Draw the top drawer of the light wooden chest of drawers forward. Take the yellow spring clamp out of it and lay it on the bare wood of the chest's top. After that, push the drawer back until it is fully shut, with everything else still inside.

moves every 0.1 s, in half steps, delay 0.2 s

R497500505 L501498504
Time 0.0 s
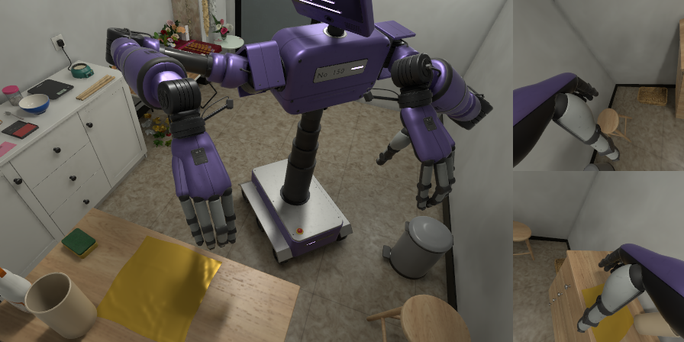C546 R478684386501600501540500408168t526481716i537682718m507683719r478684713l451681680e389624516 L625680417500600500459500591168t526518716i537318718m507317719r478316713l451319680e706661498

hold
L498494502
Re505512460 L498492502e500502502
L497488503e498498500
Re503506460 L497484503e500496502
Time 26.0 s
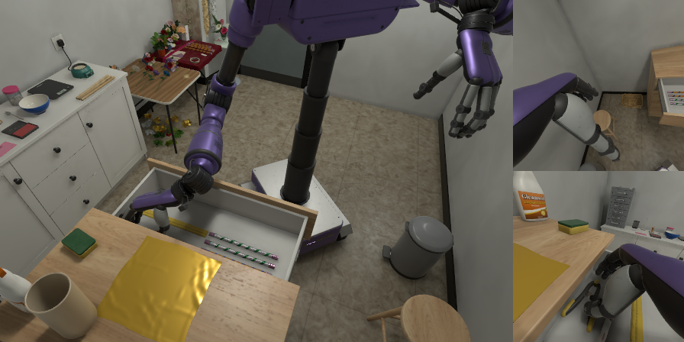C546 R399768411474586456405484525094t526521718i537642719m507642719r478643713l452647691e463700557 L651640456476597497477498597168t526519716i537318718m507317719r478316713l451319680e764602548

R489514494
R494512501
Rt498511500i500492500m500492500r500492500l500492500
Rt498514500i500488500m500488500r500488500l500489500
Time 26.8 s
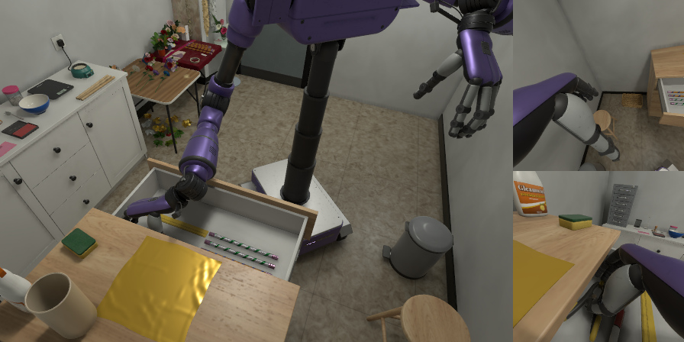C546 R394772408474586457405484525071t527533718i537631719m507630720r479637713l452636691e460700553 L651640456476597497477498597168t526519716i537318718m507317719r478316713l451319680e764602548

Rt499502499i500499500m500495498r499489499l500496500
Rt500510498i500495499m500491498
Rt501520496i500492498m500490498r500493499
Rt501522496i500491498
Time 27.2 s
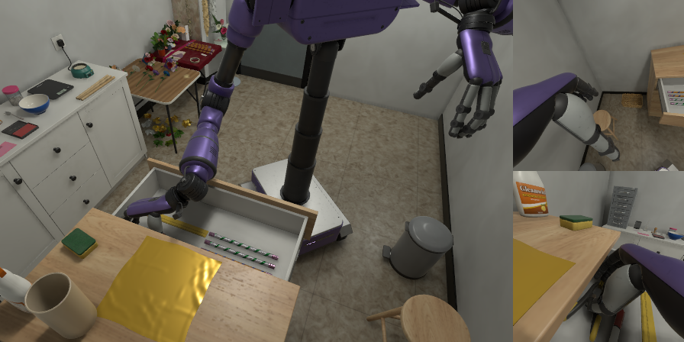C546 R394772408473586457405483525066t527534718i537623719m507630719r478629714l452627691e460700553 L652640456476597497477498597168t526519716i537318718m507317719r478316713l451319680e764602548

R507502505t501521497i500493499m500488498r499493500l500498500
R513486513t500519497m501484497r499492500l500497500
R524470527t499518497i500497500m501481496r499493500l500497500
R534452542i500497500r500495500l500497500
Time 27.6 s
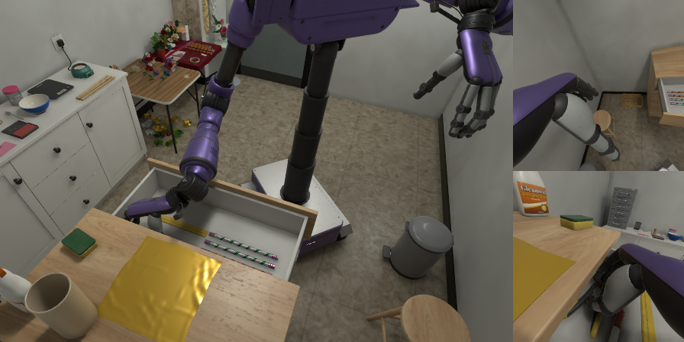C546 R394772408473586457405482524056t528540717i536613717m506632721r479626713l452624691e460700553 L651640456476597497477498597168t526519716i537318718m507317719r478316713l451319680e764602548

R539452547e514502528
R531466538m501484496
R519484522t498515497i500501500
R508496508t498513497i500503500m501485496
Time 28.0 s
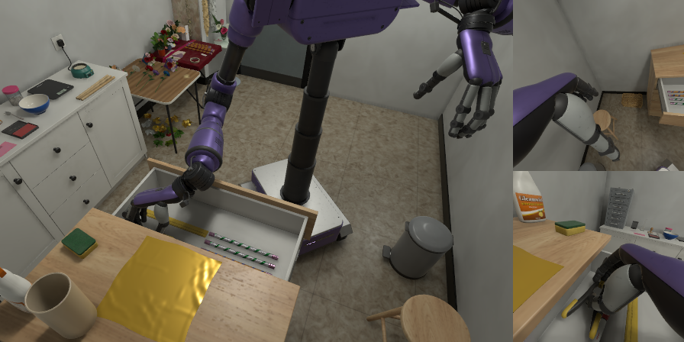C546 R401764416474586456405484525054t528540717i536609717m507631721r478617713l452620691e463700563 L652640456476597497477497597168t526519716i537318718m507317719r478316713l451319680e764602548

Rt498512498
Rt498512498i500502501
Rt499515497i500499500m501483496
R498498502t499517497
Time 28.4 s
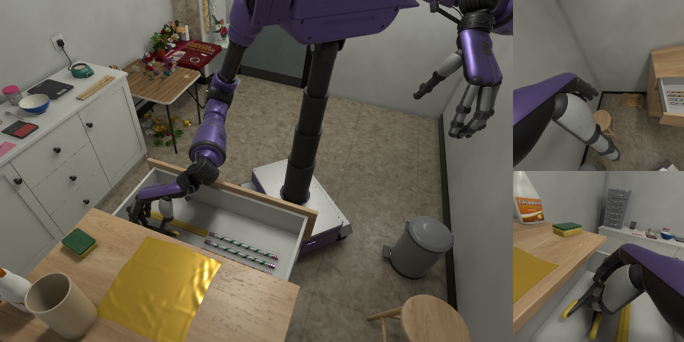C546 R404762418474586456405484525056t528539717i536612717m507631721r478617713l452620691e464700566 L651640456476597497477498597168t526519716i537318718m507317719r478316713l451319680e764602548

R498496502t499516497m501484496
R503480505500498500500t499515497i500501500m500485496
R512458510500496500500e490498490
R533438509500494500500e478494493
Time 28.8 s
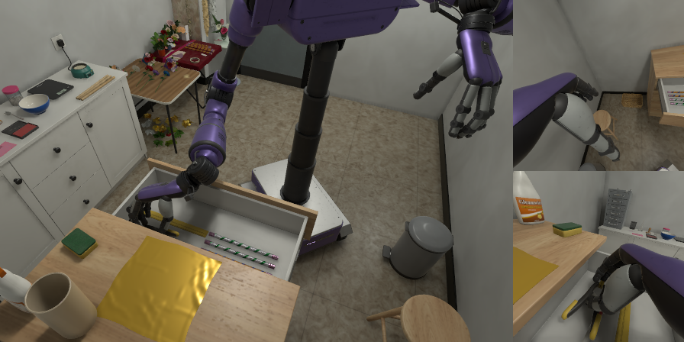C546 R404762418474586456405484525056t528538717i536611717m507631721r478617713l452620691e464700566 L651640456476597497477498597168t526519716i537318718m507317719r478316713l451319680e764602548

R554430504500492500500e479494488
R571430497500492500500e483498477
R579434489500492500500e497504468
R582440482500490498500e511510459
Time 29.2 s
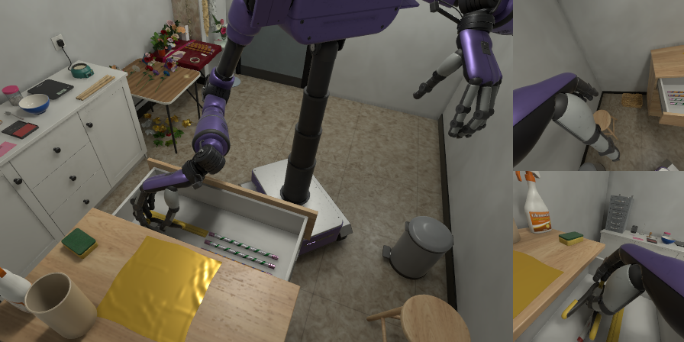C546 R413748419475586455404483521057t528539717i536612717m506631721r478617713l452620691e460698570 L651640456476597497477497597168t526519716i537318718m507317719r478316713l451319680e764602548

R582442474497488497500e518514451
R580444464497488497500e519516438
R578446456499488496500e529518428
R576450446500488498500e546522422
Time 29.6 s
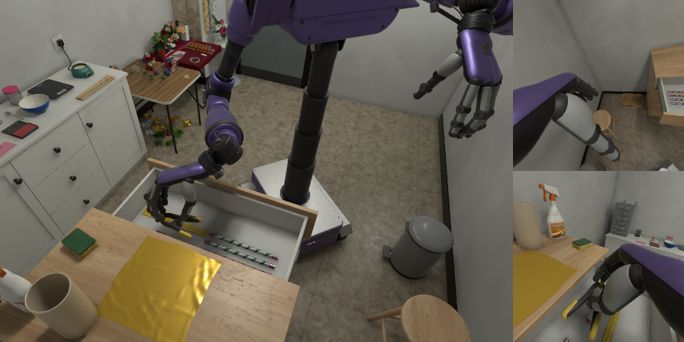C546 R431735415478585452403483515056t528539717i536612717m506631721r478616713l452620691e461699567 L651640456476597497477497597168t526519716i537318718m507317719r478316713l451319680e764602548

R575454440498486498500e545520416
R573460433497486497500t498515497i500499500m502484496e535514408
R568466428497488497500e530508403
R565472422498488498500e531504399
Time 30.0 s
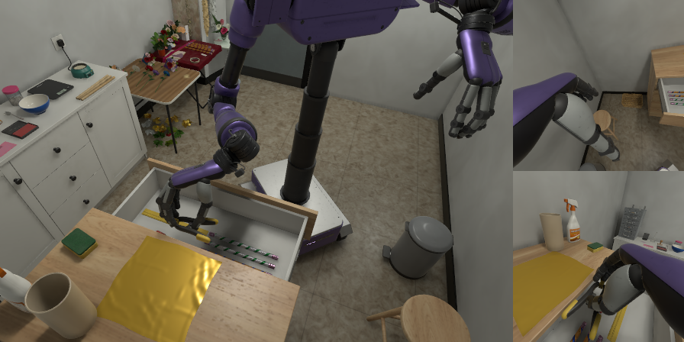C546 R447725403482585451402483507056t528539717i536612717m506631721r478616713l452620691e468702555 L652640456476597497477498597168t526519716i537318718m507317719r478316713l451319680e764602548

R564480420498488498500e531502401
R561484417497488497500e533498400
R559486413497488497500e536494402
R556490412499488496500e538490402
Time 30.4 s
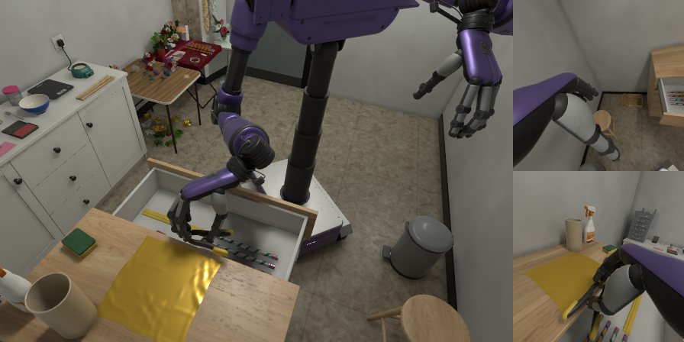C546 R462720385485585449401483501056t527538717i536611717m507631721r478616713l452620691e473703538 L651640456476597497477498597168t526519716i537318718m507317719r478316713l451319680e764602548

R557494414500488498500e540486403
R556494412498488498500e541484407
R556494412497488497500e541480409
R556494412497488497500e541476409
